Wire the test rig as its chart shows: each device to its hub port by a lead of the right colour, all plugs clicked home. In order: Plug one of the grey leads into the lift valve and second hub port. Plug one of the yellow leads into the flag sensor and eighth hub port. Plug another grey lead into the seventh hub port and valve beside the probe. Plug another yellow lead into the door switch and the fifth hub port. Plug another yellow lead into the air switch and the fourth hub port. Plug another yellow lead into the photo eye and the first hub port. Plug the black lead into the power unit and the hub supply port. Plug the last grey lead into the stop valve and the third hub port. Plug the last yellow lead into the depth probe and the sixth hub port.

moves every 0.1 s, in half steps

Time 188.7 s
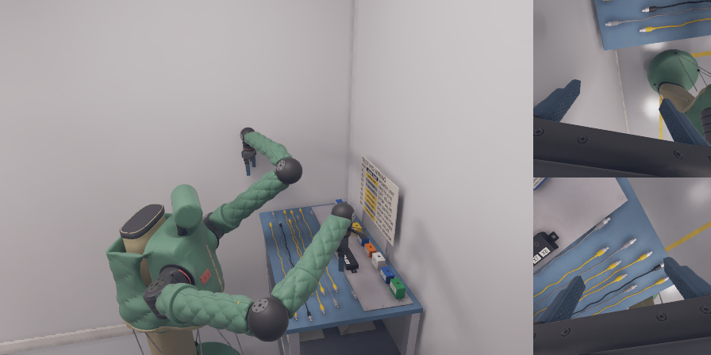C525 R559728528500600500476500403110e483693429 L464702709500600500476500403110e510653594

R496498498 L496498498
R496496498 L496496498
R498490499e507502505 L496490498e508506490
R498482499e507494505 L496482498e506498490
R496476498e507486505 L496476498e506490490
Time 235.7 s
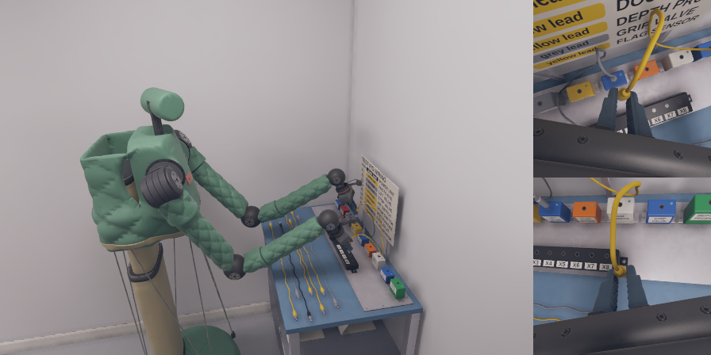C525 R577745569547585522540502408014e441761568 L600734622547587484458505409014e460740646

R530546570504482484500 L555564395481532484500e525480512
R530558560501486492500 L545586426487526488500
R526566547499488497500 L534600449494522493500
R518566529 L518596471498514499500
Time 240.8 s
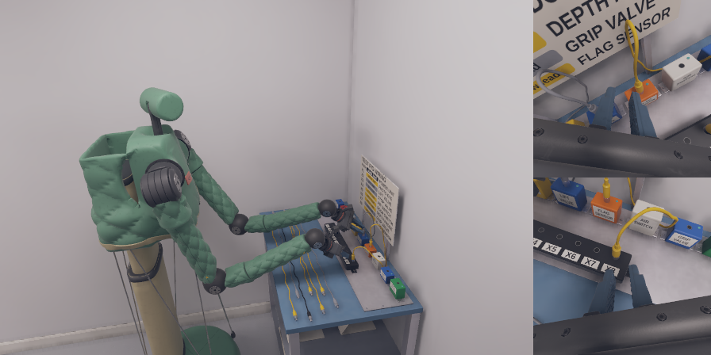C525 R574760576570567525556471423021e419770558 L602749611583556495463547420021e442754650

R480484485475496472500 L471470525544478470500
R478482485472496474500 L468470526548478478500
R477484482471498475500 L465478527549476490500
R476488479470498477500 L461482532550474499500
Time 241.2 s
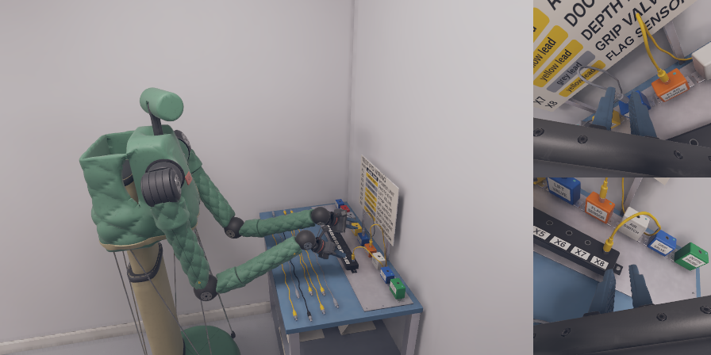C525 R570758572581557515550447432021e410773551 L596744616587543525481575437021e436758648

R479490477471500480500 L460484535547470511500
R479492477470502484500 L457486541544468518500
R482490475471504486500 L455486542541466525500e530482495
R481492477471504491500e483502493 L448490544538466528500e540478514
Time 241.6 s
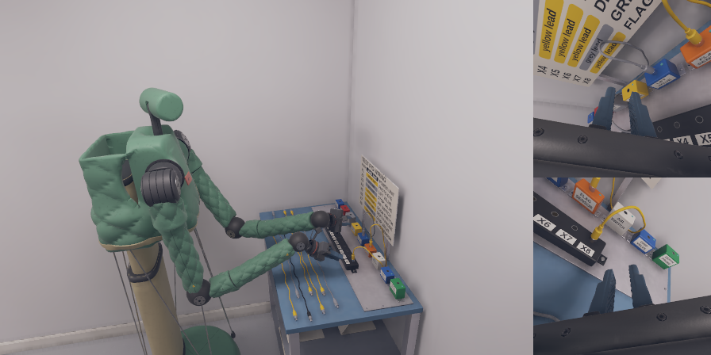C525 R566757567586550503543429444021e403774546 L587742624572541556481589459021e437757646

R479492477470504494500e487502495 L442490548534466533500e537480511
R478492474467506497500e491500494 L436492552532468539500
R476494469462508502500e498500495 L431492552528472542500e511490479
R475494466458510509500e507500499 L427496557527476545500e502496486
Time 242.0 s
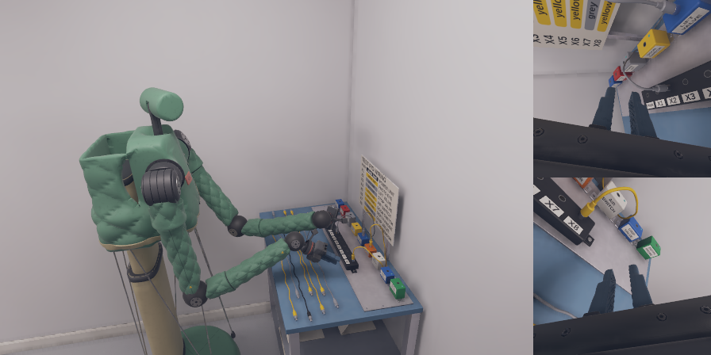C525 R562756560586548486541417462021e399775545 L574741634547543577464589473021e441755647

R476494464455512516500e519498501 L430506562522484548500
R476496464452514524500e530498501 L437510571516492545500
R479498466452514528500e540496501 L443518576511498543500e477516519
R482502465454514533500 L444524579508502540500e457524493
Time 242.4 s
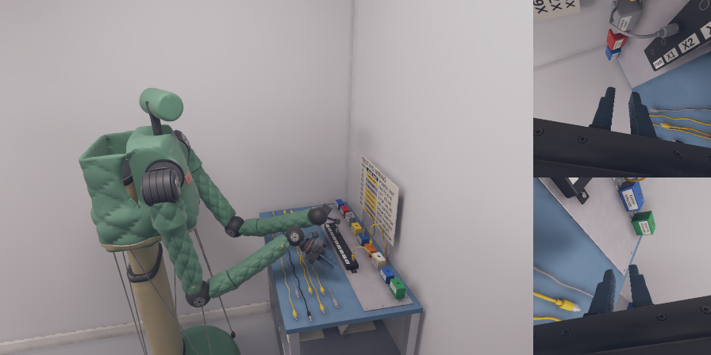C525 R557756553575553462553416487021e402775544 L562744648530546584438576480021e436758650

R486504464457514537500 L447526573505506536500e453524494
R488506465460512540500 L447526571504508532500e453522505
R490508466463512543500 L448528574503508529500e452522502
R494508467467510545500 L448530576501508529500e454522512
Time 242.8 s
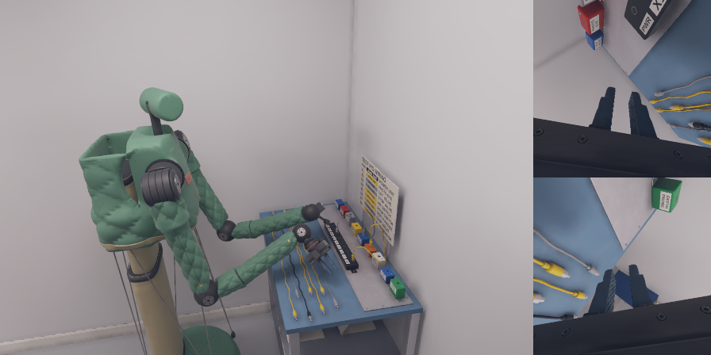C525 R556758546558558443571430502021e412773543 L553749661524550583423562485021e425764650

R496510468468508547500 L447530578501508529500e458520530
R494510467470506548500 L446528580501508529500e454518514
R491512464471504551500 L440532584501508529500e450518506
R489516459475502550500e542488513 L436538584502506533500e455516514
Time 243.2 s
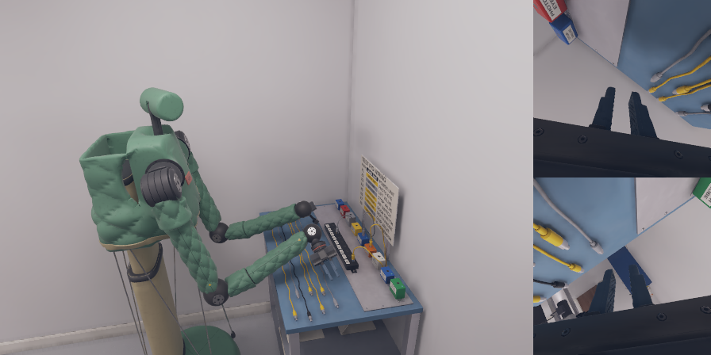C525 R555761538533559426592464512021e423770540 L540757679518554582410543491021e413768653

R485526453479500547500e518494542 L431548591502500538500e460512503
R481534458483498543500e503498546 L431556586501496539500e469508496
R478540469490500530500e495502533 L443556561500492532500e485504494
R482534482495502517500e495500528 L462542534500490522500e500500483
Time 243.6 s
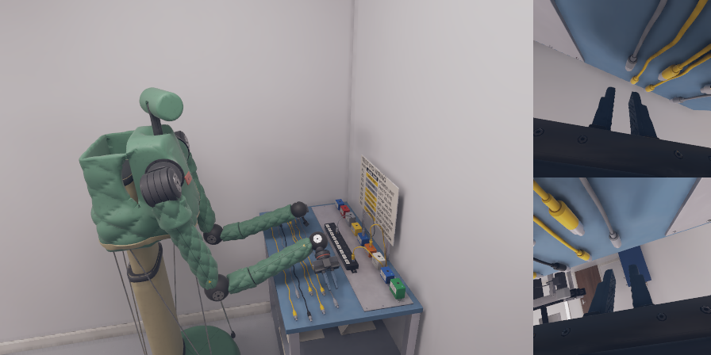C525 R551769530517558420599491515021e423770547 L527769694501556583403519489021e405771654

R488518493e499500519 L482522512500492511500e508496480
R494504498499500502500e505498509
hold
hold
hold
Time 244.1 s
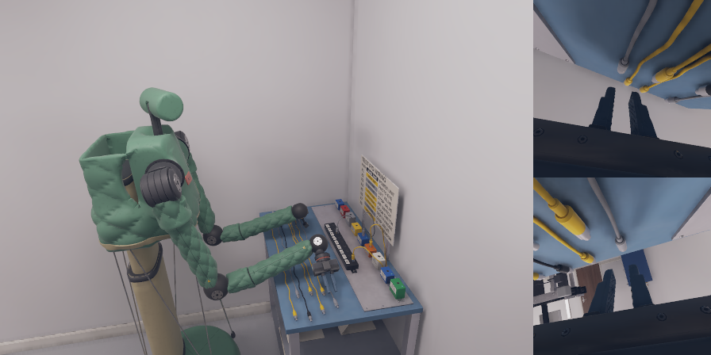C525 R550770529516557420599493514021e422771549 L526771695498556583402516486021e405771651

hold
R497496501
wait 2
R504510495500500504500 L508510507497500512500
R511526489498500510500 L516524515497500524500
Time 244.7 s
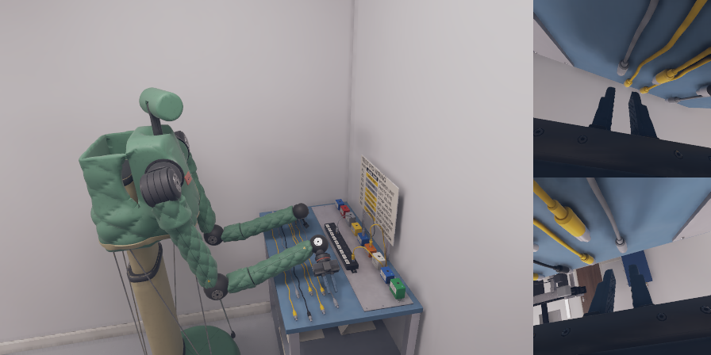C525 R551772528515558420599495514021e422770549 L527772696495557582402511486021e406770651

R513538484498500510500 L516536519497500524500
R510540485500500506500 L510542519498500516500
R503534486 L502534516
R498526488 L497524514499502502500
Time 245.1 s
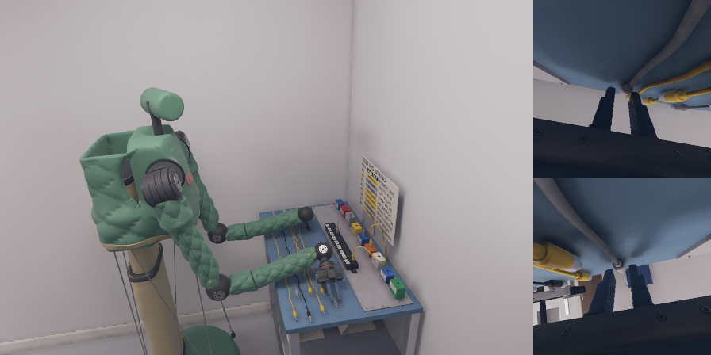C525 R553780525512558419599499514021e424770547 L530780699489557581401500486021e411769654

R497516492 L494514509
R498506495 L496506505
L499502502
hold
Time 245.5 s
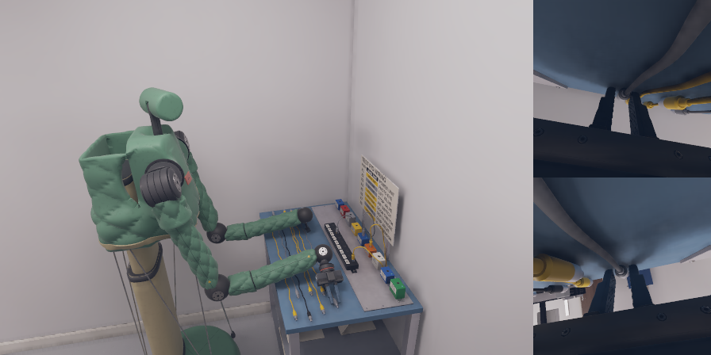C525 R553782524512558419599499514021e423770547 L529782700489557581401500487020e410769654

R500498500499500502500
R500498500499500502479 L500500500500500500480
hold
L500500500498500499500
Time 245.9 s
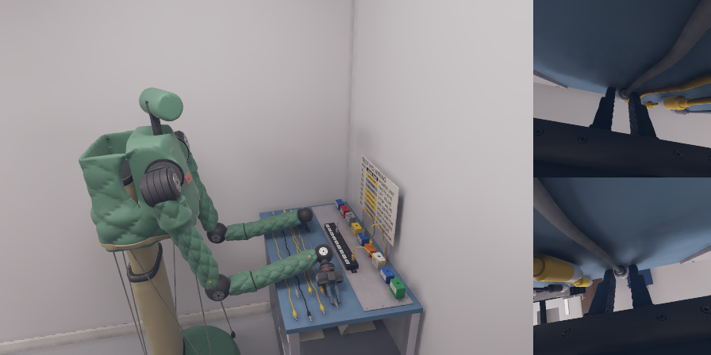C525 R553782524511557419599500514020e424770547 L529782700489557582401500486020e410769654

hold
hold
L497500501
hold
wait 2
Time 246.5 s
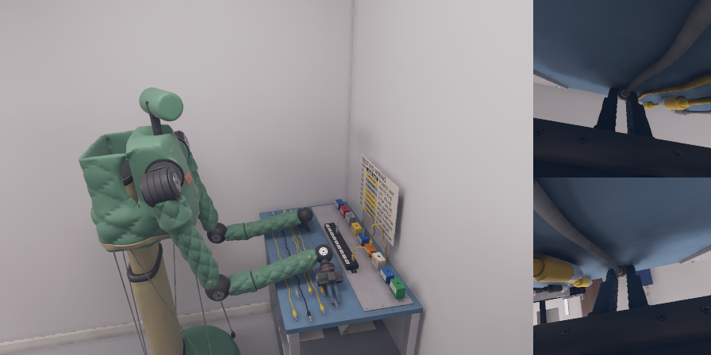C525 R553782524512557419599500514014e424770547 L529782700489557581401500486014e410769654

hold
R498472506502498496500 L500472489492496493500
R502442512506498491500 L503444477486494481500
R506422517514504486500 L509422461481488466500e522490479
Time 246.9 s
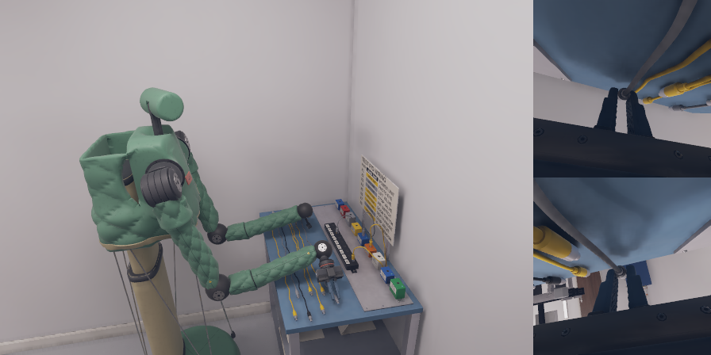C525 R554775526515559421599496515014e424770547 L530775697492563577402508483014e411769651

R508420518523512481500 L511424451479484457500e522494500
R512424518529518475500 L515428448479482451500e520494504
R518432514533520472500 L516436450484480450500e516494502
R522436509534522470500 L517438448486478449500e514494497
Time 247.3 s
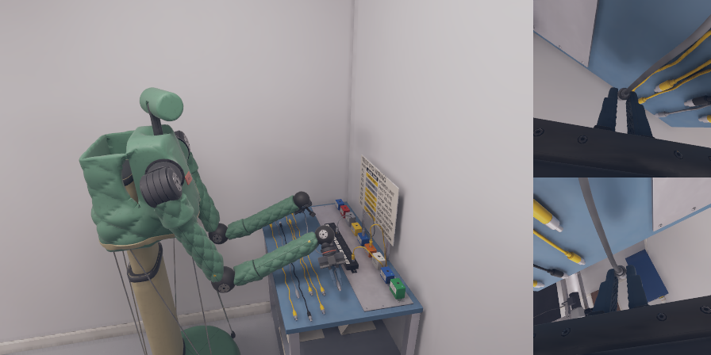C525 R557762529516571431598480502014e430768557 L533762687505573569411534470014e413768651

R524442503534520469500 L517444453488478450500e512496503
R527442498535522467500 L517448453491478449500e508498501
R529444497536522465500 L515448457491476449500e509496495
R528448496536522465500e542476534 L515454458487476452500e510496502
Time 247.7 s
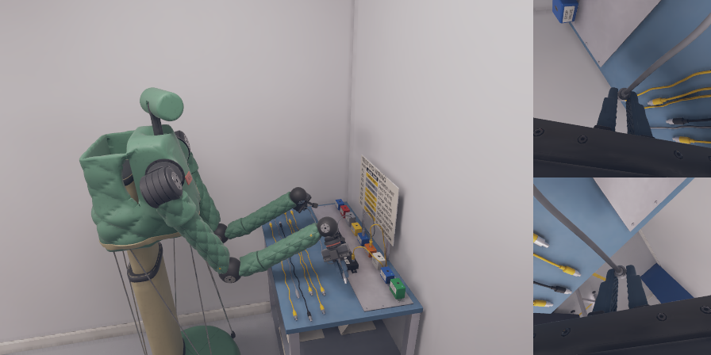C525 R564750528526583450588458476014e437763567 L538751677522573565439562451014e413768650

R530448495538524466500e544480509 L515454463485476453500e514496503
R530454495540526471500e547476511 L515462469482478458500e517496511
R529454497541526473500e551470527 L518464473476478462500e520494504
R529458503544528477500e550470516 L520470478473478465500e524490495
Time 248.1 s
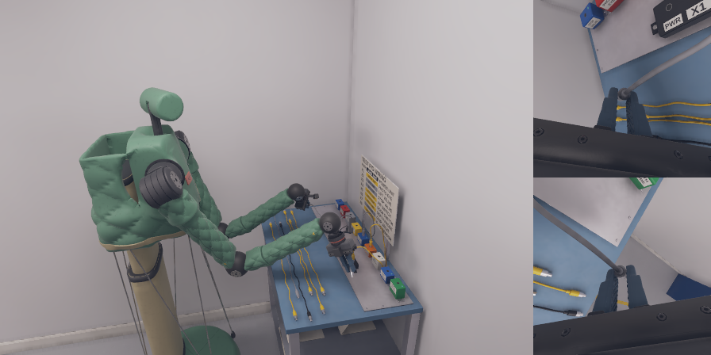C525 R570741528536588470571453448014e445759571 L542743670533573559468568434014e415768651

R530458506547528480500e554468511 L521472480470478468500e528490496
R529462509546526486500e560460529 L520476482467482476500e531488498
R531464515549528490500e560458527 L523476479461482478500e537486500
R534464522548528494500e559458513 L529480471460484482500e543484505
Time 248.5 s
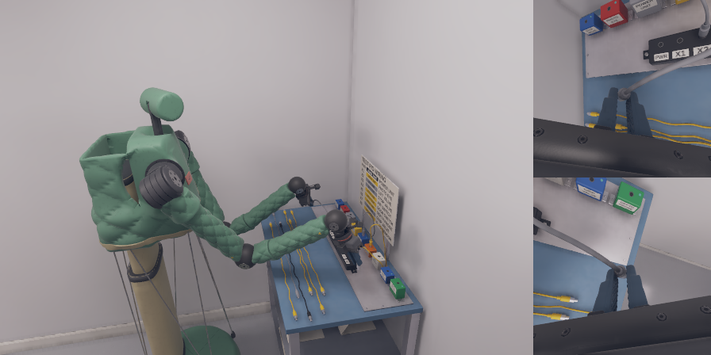C525 R577734530541591493554470421014e455752576 L547739666540580546490553416014e420766650

R541464527549528496500e562452518 L537482457458486485500e545480495
R549468539545528496500e559454515 L544488429459492490500e550476488
R557476545540526497500e552456517 L550494404463496491500e552476489
R560488544529522497500e539468509 L548502386470500494500e548478489
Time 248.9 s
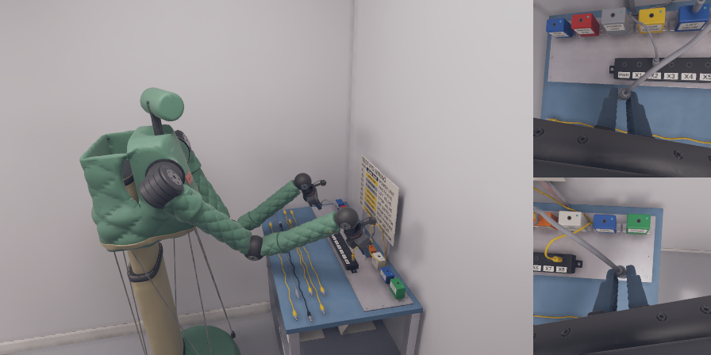C525 R588729538543590513537496407014e466743580 L557737650544586525498529404014e428762649

R561494546519518495500e528480494 L546510376478504495500e544478498
R557506545509514493500e515494478 L543518373483506493500e535480488
R556512542506508491500e510504465 L541524377486504492500e532482496
R556520542502502490500e509502473 L543528377486502488500e528484483
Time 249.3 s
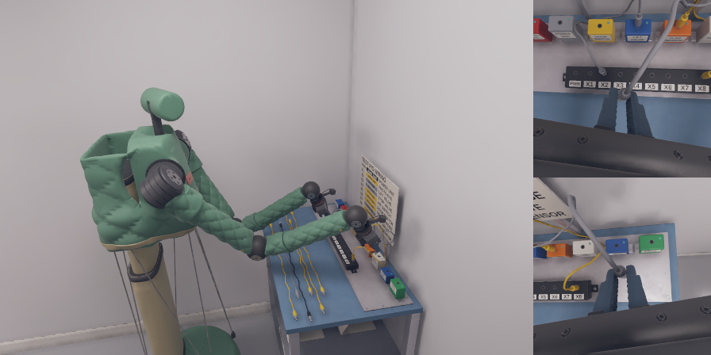C525 R601731547547587515528501404014e469741578 L567742624548587514497518402014e435758647

R557528540501498487500 L547532379483498484500e528484494
R556540538501496487500 L550538382478496480500e526484495
R555554535501494487500 L551546389478492480500e529482499
R548580530505496489500 L548562407481492488500e525482480
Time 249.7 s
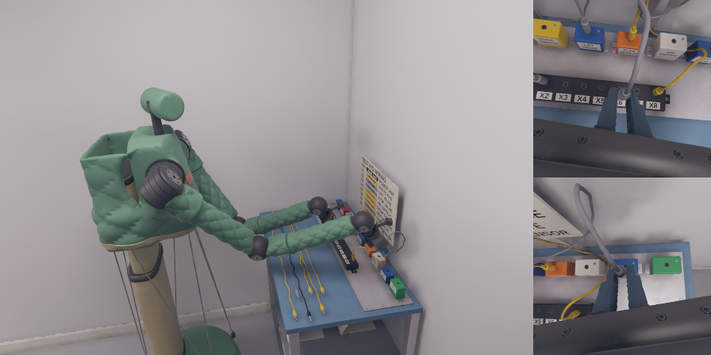C525 R613741554553583518531500405014e470741577 L578751600557582505504504400014e439756646

R535600521506498491500 L542572435489492495500e531478487
R519594512502498496500 L527568466496494500500e532482511
R507572505496498500500 L513556490e522490520
R499538502 L501532503e511496511
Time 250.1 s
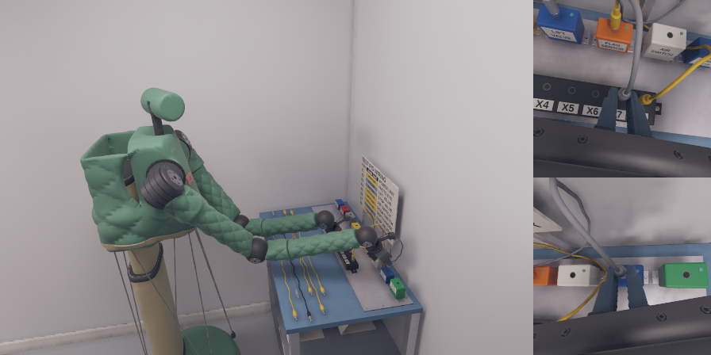C525 R617759556554582519532501405014e467743576 L583765593557582505507501400014e443754646

R497512503496500498500 L498510504498500499500
hold
hold
hold
